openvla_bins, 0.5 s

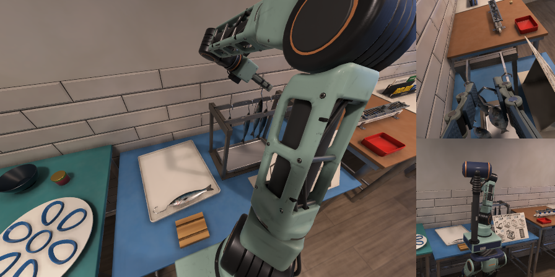R 225 -216 634, 76 19 63, 39 65 -66, 29. Base. Head -19 44. Camera 742, 0 -72 -69

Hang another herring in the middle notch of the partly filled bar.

127 159 158 127 127 128 47 128 128 128 128 128
